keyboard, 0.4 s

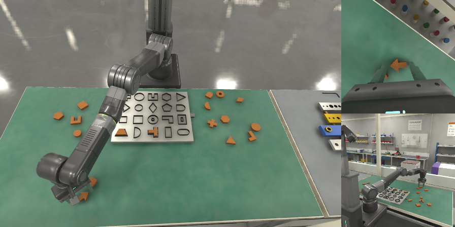R -282 826 202, 10 99 -10, -75 0 -67, 63. Base. Camera 853, 6 80 59, 100 -7 0

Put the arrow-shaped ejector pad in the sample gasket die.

> f5
